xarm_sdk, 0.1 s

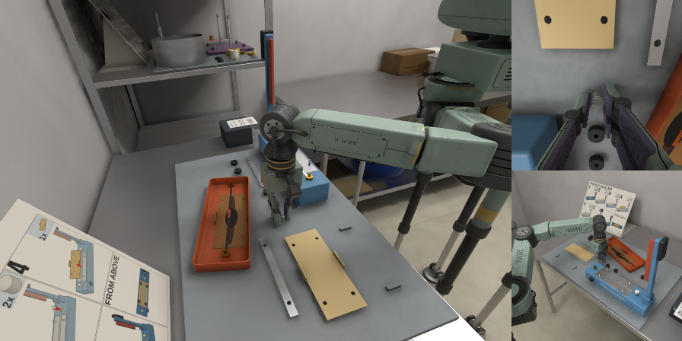R 701 197 830, 0 0 -100, 96 26 0, 17. Base. Camera 749 674 1281, 2 -84 -55, -100 2 -6
arm.set_servo_cartesian([701.0, 196.7, 830.3, 180.0, -0.3, 105.3])
arm.set_gripper_position(118)
base.move(0.0, 0.0, 0.0)

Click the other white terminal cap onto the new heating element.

arm.set_servo_cartesian([701.0, 196.7, 836.3, 180.0, -0.2, 105.3])
arm.set_gripper_position(0)
